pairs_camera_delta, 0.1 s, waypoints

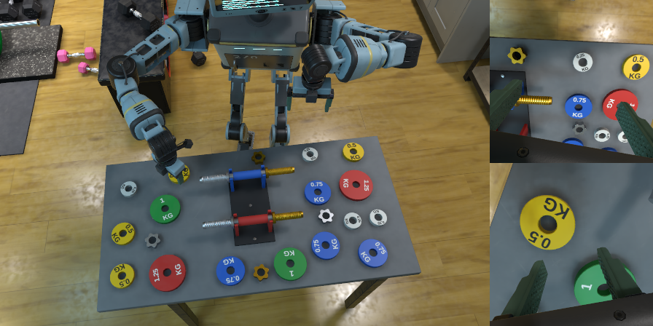R -252 44 1440, 2 49 87, 76 56 -33, 60. L 204 -182 1315, 2 49 87, 100 5 -6, 110. Base. Camera 2151, -2 -49 -87

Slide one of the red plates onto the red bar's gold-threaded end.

R: position x=+0 y=+0 z=+1 rotation rx=+0.1 ry=-0.3 rz=-0.2 | L: position x=+0 y=+1 z=+0 rotation rx=+0.1 ry=+0.0 rz=+0.0 | base forward=+27 left=-9 turn_left=+1.1
